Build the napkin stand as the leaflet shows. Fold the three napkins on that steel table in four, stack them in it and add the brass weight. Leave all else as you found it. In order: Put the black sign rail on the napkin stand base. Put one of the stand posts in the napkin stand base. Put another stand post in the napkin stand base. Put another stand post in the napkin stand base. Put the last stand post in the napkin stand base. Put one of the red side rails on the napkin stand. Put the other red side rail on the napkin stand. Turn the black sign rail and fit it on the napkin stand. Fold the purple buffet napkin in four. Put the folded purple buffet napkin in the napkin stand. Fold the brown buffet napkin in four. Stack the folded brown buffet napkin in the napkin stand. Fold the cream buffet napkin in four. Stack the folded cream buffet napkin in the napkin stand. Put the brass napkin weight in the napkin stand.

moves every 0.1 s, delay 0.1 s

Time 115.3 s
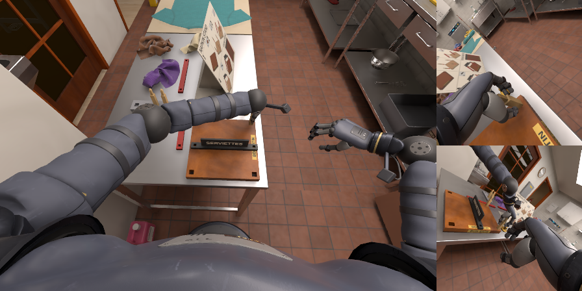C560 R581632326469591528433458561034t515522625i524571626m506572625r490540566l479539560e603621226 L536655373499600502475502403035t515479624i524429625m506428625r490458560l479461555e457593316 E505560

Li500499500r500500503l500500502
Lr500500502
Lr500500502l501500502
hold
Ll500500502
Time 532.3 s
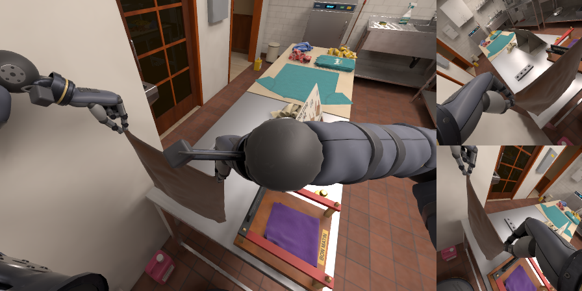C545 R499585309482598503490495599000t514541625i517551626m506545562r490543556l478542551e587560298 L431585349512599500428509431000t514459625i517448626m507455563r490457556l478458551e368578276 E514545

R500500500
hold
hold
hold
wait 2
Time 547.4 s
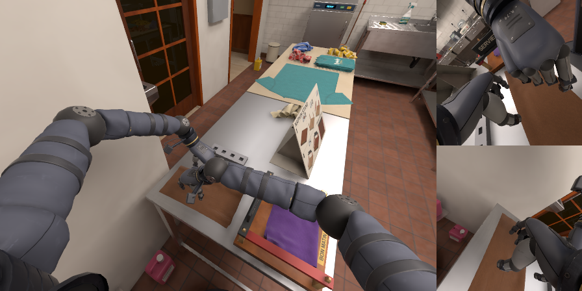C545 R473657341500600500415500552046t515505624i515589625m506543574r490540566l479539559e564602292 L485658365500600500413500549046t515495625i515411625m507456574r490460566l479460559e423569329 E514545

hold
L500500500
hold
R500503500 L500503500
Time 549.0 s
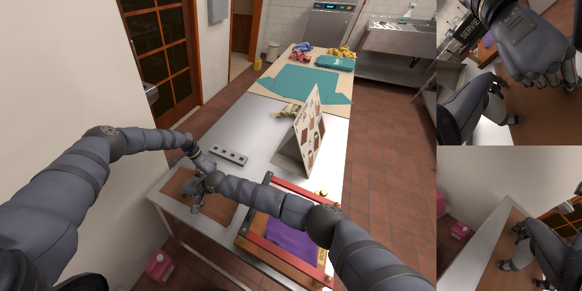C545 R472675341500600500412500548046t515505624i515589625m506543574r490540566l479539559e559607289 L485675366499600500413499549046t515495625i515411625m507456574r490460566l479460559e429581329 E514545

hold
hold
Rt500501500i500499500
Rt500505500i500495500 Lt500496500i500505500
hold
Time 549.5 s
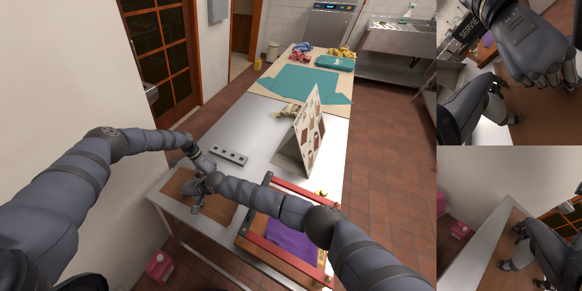C545 R472676341500600500412500548046t515505624i515589625m506543574r490540566l479539559e559608289 L485676366499600500413499549046t515495625i515411625m507456574r490460566l479460559e430582329 E514545

Rt500505500i500495500
Rt500504500i500495500 Lt500497500i500505500
Rt500504500i500495500 Lt500497500i500505500
Rt500504500i500495500 Lt500497500i500505500
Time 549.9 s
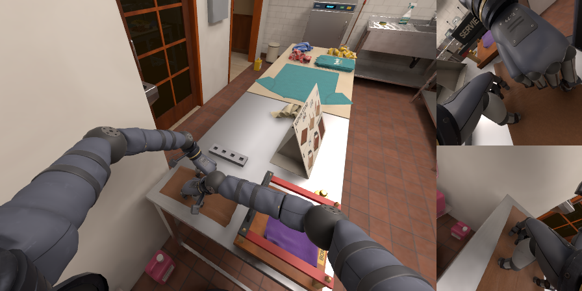C545 R472676341500600500412500548038t515510624i515583625m506543574r490540566l479539559e559608289 L485676366499600500413499549040t515491625i515416625m507456574r490460566l479460559e430582329 E514545

Ri500495500 Lt500497500i500505500
Rt500504500i500495500 Lt500497500i500505500
Rt500504500i500495500 Lt500497500i500505500
Rt500504500i500495500 Lt500496500i500505500
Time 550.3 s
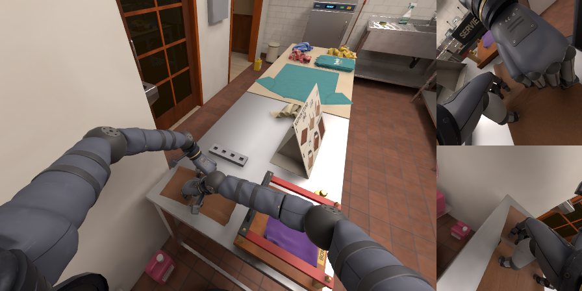C545 R472676341500600500412500548031t515514624i515576625m506543574r490540566l479539559e559608289 L485676366499600500413499549033t515488625i515422625m507456574r490460566l479460559e430582329 E514545

Rt500504500i500495500 Lt500496500i500505500
Rt500504500i500495500 Lt500496500i500505500
Rt500505500i500495500 Lt500496500i500506500
Rt500505500i500495500 L500501500t500495500i500506500
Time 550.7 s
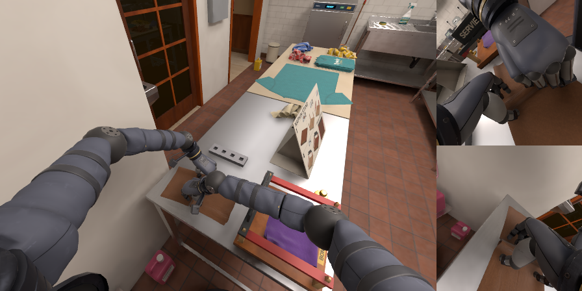C545 R472676341500600500412500548025t515517624i515571625m506543574r490540566l479539559e559608289 L485676366499600500413499549027t515484625i515426625m507456574r490460566l479460559e430582329 E514545

Rt500505500i500495500 Lt500495500i500506500
Rt500505500i500495500 Lt500495500i500506500
Rt500505500i500495500 Lt500495500i501506500
Rt500505500i500495500 Lt500495500i501506500
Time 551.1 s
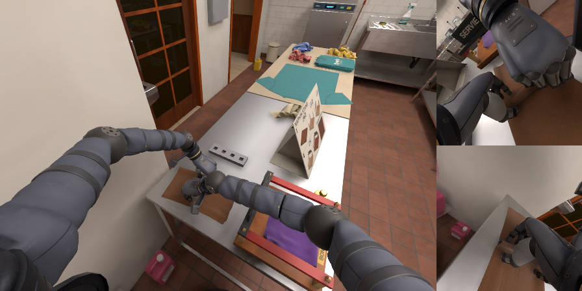C545 R472676341500600500412500548016t515523625i515565626m506543574r490540566l479539559e559608289 L485676366499600500413499549018t515478625i515434626m507456574r490460566l479460559e430582329 E514545

Rt500505500i500494500 Lt500495500i501506500
Rt500506500i500494500 Lt500494500i501506500
Rt500506500i501494500 Lt500494500i501506500
Rt500506500i501493500 Lt500494500i501506500
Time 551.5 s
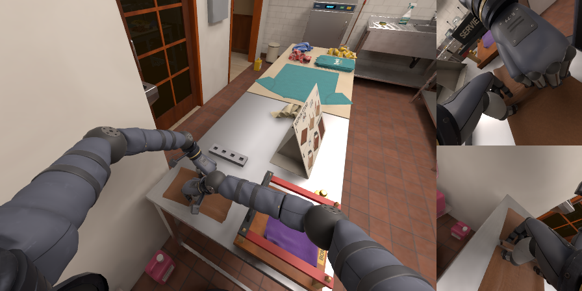C545 R472676341500600500412500548007t515528625i516559626m506543574r490540566l479539559e559607289 L485676366499600500413499549008t515472625i516441626m507456574r490460566l479460559e430582329 E514545

Rt500506499i501493499 Lt499494500i500506500
Rt500506500i501493499 Lt499494500i500506499
Rt500506500i501494498 Lt500494499i501506498
Rt500506500 Lt500493499i501506498
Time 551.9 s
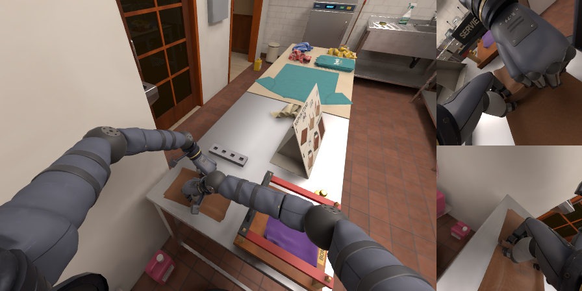C545 R472676341500600500412500548000t515534625i516553626m506543574r490540566l479539559e559607289 L485676366499600500413499549000t515465625i516447626m507456574r490460566l479460559e430582329 E514545

Rt501505499 Lt500493500
Rt501516496i502489496m500500499r500500498l500500499 L500501500t500497499i500501500
Rt502523492i503482492m500500497r500500497l501500497 Lt501489496i502510497m500500499r500500499
Rt503527490i504478490 Lt501481493i503518493m500500497r500500497l500500497
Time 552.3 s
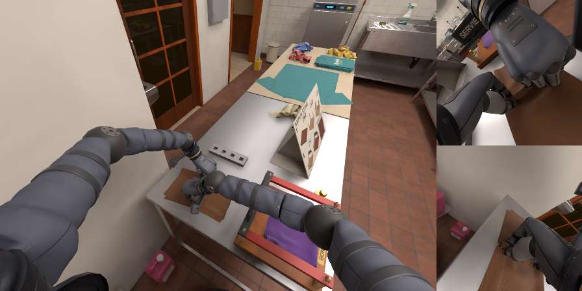C545 R472675341500600500412500548000t515534626i517549625m506543574r490540566l478539559e559607289 L485675366499600501413499549000t515463626i516447626m507456574r490460566l479460559e430582329 E514545

Rm500500497r500500497l501501497 Lt502477491i504523490l501500497
Rm500500497r500500497 Lm500500497r500500497
Rm500500497l500500498 Lm500500497r500500497l501499498
Rm500500497r500500497l500500498 Lm500500497l500500498
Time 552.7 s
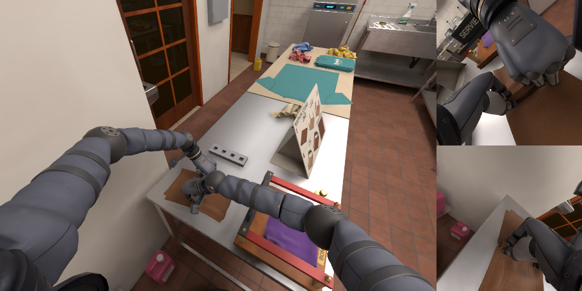C545 R472675341500600500412500548000t514535626i517549625m506543570r490540562l479540555e559607289 L485676366499600501413499549000t515463625i517448626m507456571r490460563l479460556e430582329 E514545

Rm500500497l500500498 Lm500500497r500500497l500500498
Rm500500497r500501497l500501498 Lm500500497r500500497l500500498
Rm500500497l500501498 Lm500500497l500499498
Rr500501498 Lm500500497r500499498l500499498
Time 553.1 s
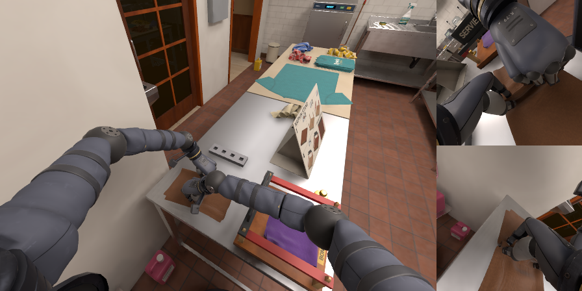C545 R472675341500600500412500548000t514535626i517549625m506543566r490540559l479540553e559607289 L485676366499600500413499549000t515463625i517448626m507456567r490460560l479460554e430582329 E514545

Rm500501498r500501499l500501499 Lm500500497r500499498l500499498
Rr500501499l500501499 Lm500499498
Rm500501499r500501499 Lm500499498r499499499l500499499
Rm500501499r499501499
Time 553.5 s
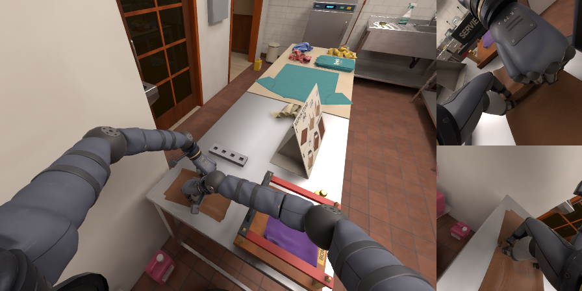C545 R472675341500600500412500548000t514535626i517549625m506545563r490542556l478542551e559607289 L485676366499600501413499549000t515463625i517448626m507455563r490459557l478458551e430582329 E514545

Rr499501499 Lr500498499
Rr500501499
hold
Rr500501500
Lr499499500
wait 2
L500500500499500499500i504521490
L500499501499500498500t501487495i502511495m500501503r500501502l500501501
L499498501498500497500t500504499i499493500m500501506r500502506l501502505
L499497501498500497500t500516500i498481500m500502509l500501505
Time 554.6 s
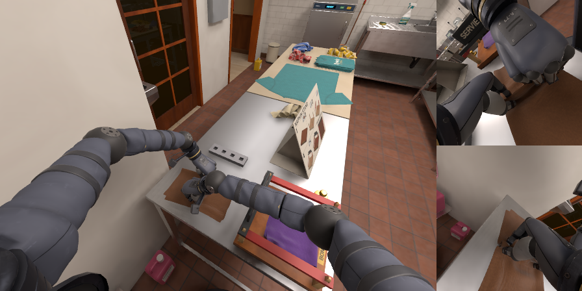C545 R472675341500600500412500548000t514535626i517549625m506545563r490543556l478542551e559607289 L485675366501600500413501549000t515462625i516447626m507455563r490457557l478458551e429582329 E514545

L499497501499500497500t500518500i498480499m500500506r500501503l500501504
L498497501499500497500r500500502
Lt500505500i500495500m500500502r500500502l500500502
L498500501m500500502l501500502
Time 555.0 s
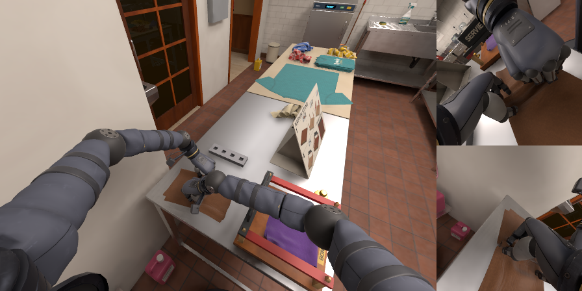C545 R472675341500600500412500548000t514535626i517549625m506545563r490543556l478542551e559607289 L485674366505600498413505549018t515476624i515430625m507457571r490459562l478460556e429583328 E514545

L498500501r500500502
L498500501t500499500i500501500m499500502r500500502
L498501501l500500501
L498502501m500500501r500501501
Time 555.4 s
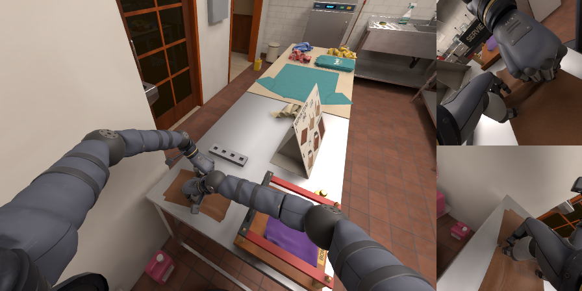C545 R472675341500600500412500548000t514535626i517549625m506545563r490543556l478542551e559607289 L484674366506600497413506549022t515479624i515427626m506457573r490459565l479460558e428584328 E514545

L499503501499500500500l500501501
L500504500r500501501
L500504500
L501503500
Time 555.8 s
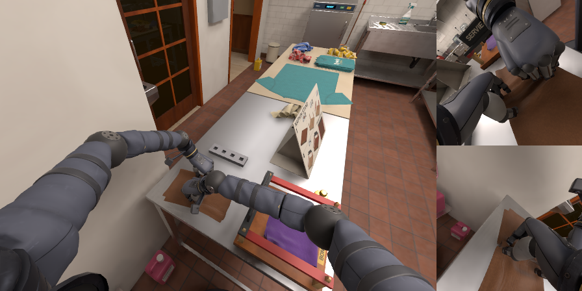C545 R472675341500600500412500548000t514535626i517549625m506545563r490543556l478542551e559607289 L483675367506600496413507548021t515478624i515427626m506457574r490460566l478461559e429585328 E514545

hold
hold
hold
Lt500496500i500506500
hold
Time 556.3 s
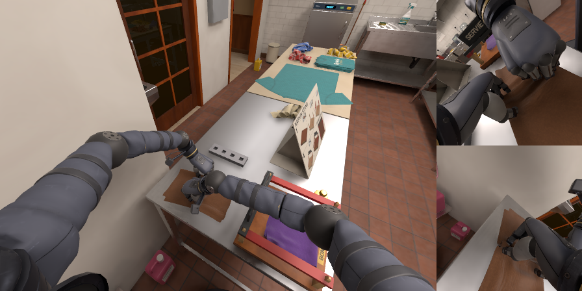C545 R472675342500600500412500548000t514535626i517549625m506545563r490543556l478542551e559607289 L483675367505600497413506548021t515478624i515427626m507457574r490460566l478461560e430585328 E514545

Lt500496500i500506500
Lt500496500i500506500
Li500506500
Lt500496500i500506500
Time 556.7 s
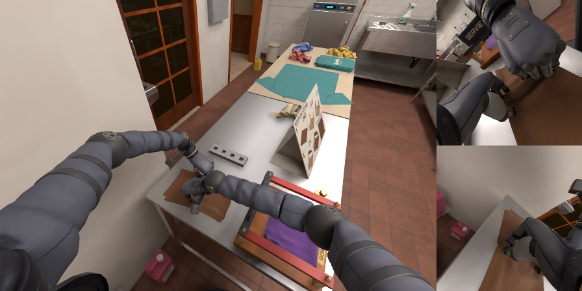C545 R472675341500600500412500548000t514535626i517549625m506545563r490543556l478542551e559607289 L483675367505600497413506548014t515474624i515434626m507457574r490460566l478461560e430585328 E514545

Lt501496500i501506500
Li501506500
Lt501496500i501506500
Lt500496500i500506500
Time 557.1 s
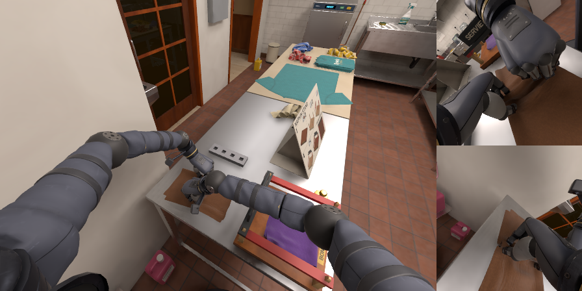C545 R472675341500600500412500548000t514535626i517549625m506545563r490543556l478542551e559607289 L483676367505600497413506548006t515470624i516442626m507457574r490460566l478461560e430585328 E514545

Lt500496500i501506499
Lt500496500i501507498
Lt500496500i501506498
Lt500495500i500503499
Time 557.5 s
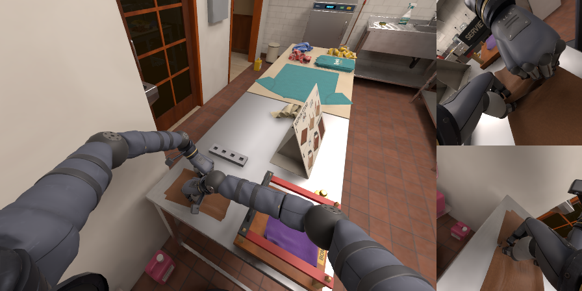C545 R472675341500600500412500548000t514535626i517549625m506545563r490543556l478542551e559607289 L483676367505600497413506548000t515466624i517449625m507457574r490460566l478461560e430585328 E514545

Lt500494500
Lt500493500
Lt500492499
Lt500498499
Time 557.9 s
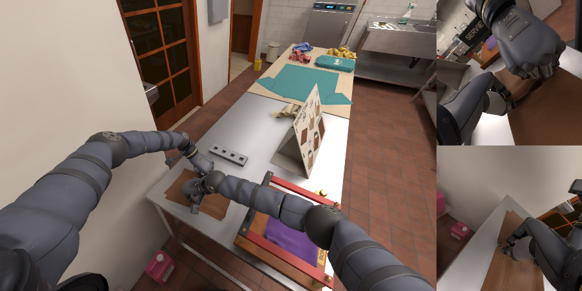C545 R472675342500600500412500548000t514535626i517549625m506545563r490543556l478542551e559607289 L483675367505600497413506548000t515464626i517449625m507457574r490460566l478461560e430585328 E514545

Lt501489497i501507498m500500499r500500499
Lt502482493i503515494m500500497r500500497l501500497
Lt503475491i504521491
Lm500500497r500500497
L501502499m500500497r500500497l501499497
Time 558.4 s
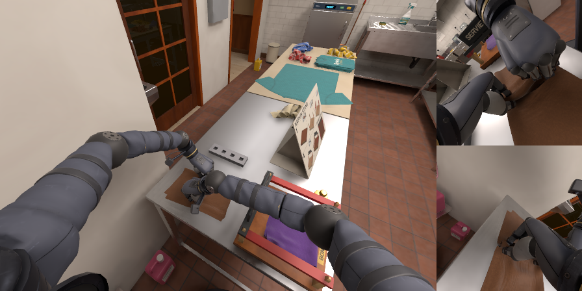C545 R472675341500600500412500548000t514535626i517549625m506545563r490543556l478542551e559607289 L483675367505600497413506548000t515463625i518448626m507457572r490460564l479461558e430585328 E514545

Lm500500497
L502502499m500500497r500500497l501499498
Lm500500497r500499497l500500498
L502502499m500500497l500500498
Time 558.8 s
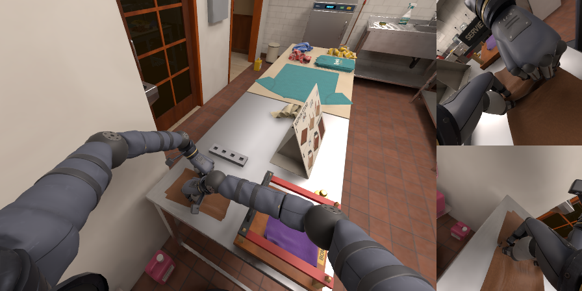C545 R472675341500600500412500548000t514535626i517549625m506545563r490543556l478542551e559607289 L484675367505600497413506549000t514463625i517448626m507456568r490460560l479460554e430585328 E514545

Lm500500497r500499497l500500498
L502502499m500500497l500499498
L502502499m500499498r500499498
L502502499m500499498r500499499l500499499
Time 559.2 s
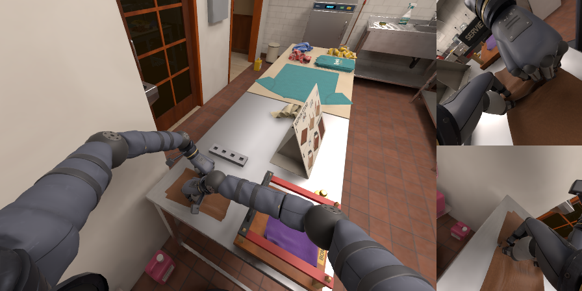C545 R472675341500600500412500548000t514535626i517549625m506545563r490543556l478542551e559607289 L484675366505600497413506548000t514463625i517448626m507456564r490459557l479459552e430585328 E514545

L502502498m500499499l500499499
L502502498r500498499
hold
L501502500
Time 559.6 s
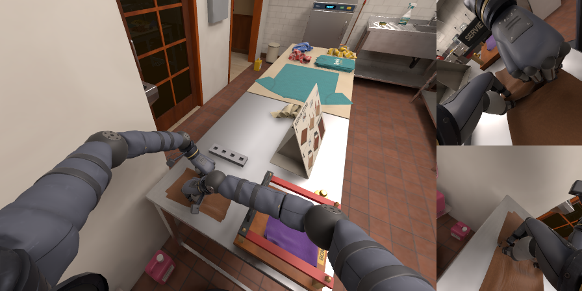C545 R472675341500600500412500548000t514535626i517549625m506545563r490543556l478542551e559607289 L485675366505600497413506549000t514463625i517448626m507455563r490457556l478458550e430585328 E514545

hold
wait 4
R501499500 L501499499
R501496500 L501496499501500501500
R500492500 L500492500
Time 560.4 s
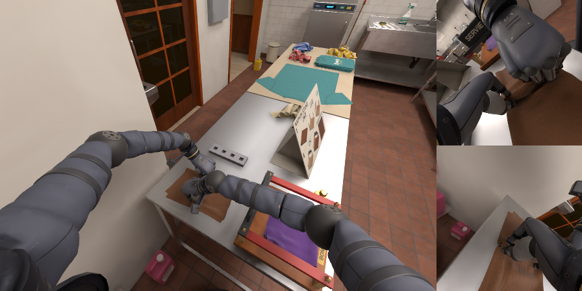C545 R472675341500600500412500548000t514535626i517549625m506545563r490543556l478542551e559607289 L485675366505600497413506549000t514462625i517448626m507455563r490457556l478458550e430585328 E514545

R499488500 L500488500501500501500
R500486500 L500485500501500502500
R500485499 L500484500
R500482500500501500500 L501482500500500501500
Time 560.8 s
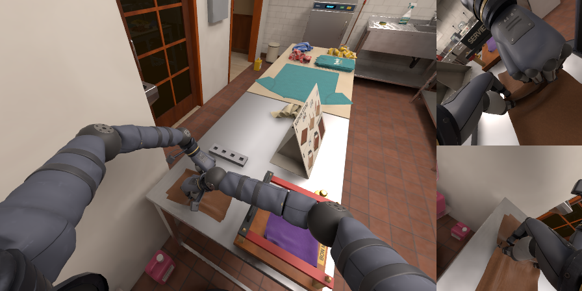C545 R472670341500600500412500548000t514535626i517549625m506545563r490543556l478542551e560606290 L485670366503600498413503549000t514462625i517448626m507455563r490457556l478458550e427580329 E514545

R500479500 L500480499500501501500
R500478500 L500478500501501501500
R500477500 L501477500501501501500
R500477500499501500500e504488506 L501477500
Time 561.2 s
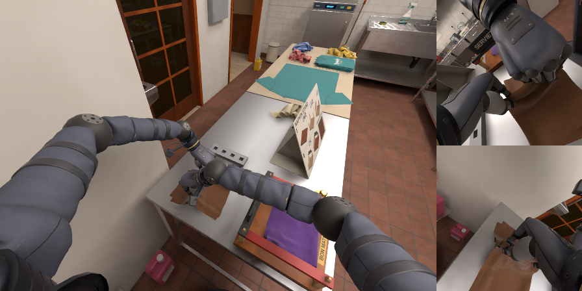C545 R472661341500600500413500549000t514535626i517549625m506545563r490543556l478542551e563603292 L485661366502600499413502550000t514462625i517448626m507455563r490457556l478458550e424573329 E514545

R500479500e504488506 L500478499500500502500
R500483500 L500483499
R500487499 L500488500500501501500
R500493500 L500493500
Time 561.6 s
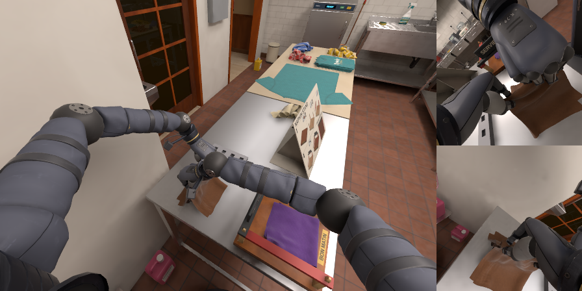C545 R472652341500600499413501550000t514535626i517549625m506545563r490543556l478542551e564598294 L485653365500600500413500550000t514462625i517448626m507455563r490457556l478458550e421567330 E514545

Le501494500
hold
hold
hold
